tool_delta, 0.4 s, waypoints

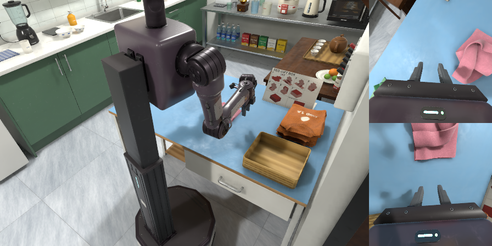R 290 842 1107, 8 99 11, 59 -14 80, 36. L 133 793 1375, 45 85 28, -2 33 -94, 39. Base. Camera 1739, -4 63 77, 100 6 0

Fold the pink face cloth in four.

R500500500 L537557510485520450500 B500500500
